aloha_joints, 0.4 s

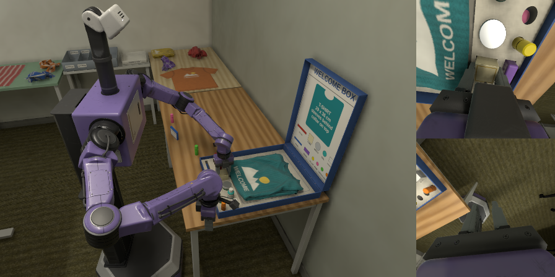R joints 54 76 115 117 46 102 13, 430 -335 202, 0 0 -100, -10 -99 0, 30. L joints 54 24 101 80 30 96 130, 502 84 53, 0 0 -100, -97 -24 0, 46. Torso joints 816. Base. Camera 428 -966 1056, 0 80 -59, 100 0 0
[0.943, 0.427, 1.762, 1.403, 0.521, 1.668, 2.274, 0.48, 0.943, 1.334, 2.013, 2.041, 0.807, 1.787, 0.231, 0.32, 0.816, 0.000, 0.000, 0.000]

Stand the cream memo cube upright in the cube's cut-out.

[0.927, 0.416, 1.760, 1.377, 0.518, 1.644, 2.275, 0.45, 0.942, 1.335, 2.013, 2.042, 0.807, 1.787, 0.231, 0.32, 0.816, 0.000, 0.000, 0.000]
